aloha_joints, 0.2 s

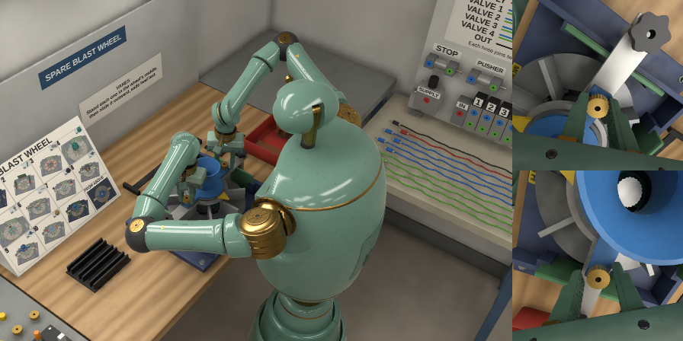R joints 121 33 -121 123 120 -76 167, 383 -130 117, 0 1 -100, 89 46 1, 35. L joints 79 22 -73 111 127 -133 -121, 405 59 119, 0 0 -100, 97 25 0, 23. Torso joints 334. Base. Camera -318 1110 1438, 31 -66 -69, -88 -47 5
[1.381, 0.390, -1.277, 1.946, 2.211, -2.322, -2.117, 0.21, 2.118, 0.572, -2.108, 2.155, 2.093, -1.333, 2.920, 0.32, 0.334, 0.000, 0.000, 0.000]

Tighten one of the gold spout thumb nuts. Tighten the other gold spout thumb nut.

[1.385, 0.387, -1.275, 1.945, 2.218, -2.326, -2.129, 0.32, 2.142, 0.577, -2.100, 2.157, 2.126, -1.346, 2.912, 0.32, 0.334, 0.000, 0.000, 0.000]
